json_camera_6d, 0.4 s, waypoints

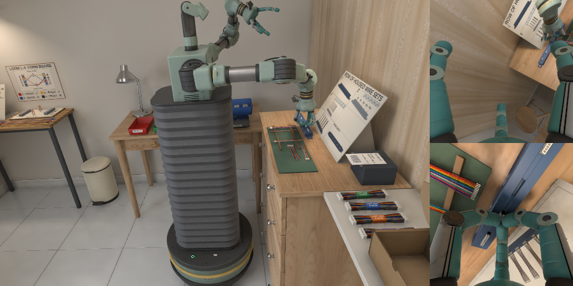R 455 -88 1461, 15 86 48, 99 -10 -11, 3, tips 0 -10 133, 7 6 133, -7 6 133. L 280 -616 1533, 79 58 -20, -58 61 -54, 142, tips 0 82 147, 71 -41 147, -71 -41 147. Base. Camera 1588, -9 -89 -45
{"right": {"position": [0.455, -0.088, 1.461], "rotation": [0.048, -0.496, 0.867, 0.988, -0.104, -0.114], "gripper": 0.003, "thumb": [0.000, -0.010, 0.133], "index": [0.007, 0.006, 0.133], "middle": [-0.007, 0.006, 0.133]}, "left": {"position": [0.280, -0.616, 1.533], "rotation": [0.187, -0.545, -0.817, -0.582, 0.609, -0.540], "gripper": 0.142, "thumb": [0.000, 0.082, 0.147], "index": [0.071, -0.041, 0.147], "middle": [-0.071, -0.041, 0.147]}, "base": [0.000, 0.000, 0.000]}

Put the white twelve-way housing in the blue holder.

{"right": {"position": [0.456, -0.083, 1.464], "rotation": [0.053, -0.454, 0.889, 0.994, -0.056, -0.088], "gripper": 0.000, "thumb": [0.000, 0.001, 0.125], "index": [-0.006, -0.003, 0.122], "middle": [0.005, -0.003, 0.121]}, "left": {"position": [0.280, -0.616, 1.532], "rotation": [0.188, -0.545, -0.817, -0.582, 0.609, -0.539], "gripper": 0.142, "thumb": [0.000, 0.082, 0.147], "index": [0.071, -0.041, 0.147], "middle": [-0.071, -0.041, 0.147]}, "base": [0.000, 0.000, 0.000]}
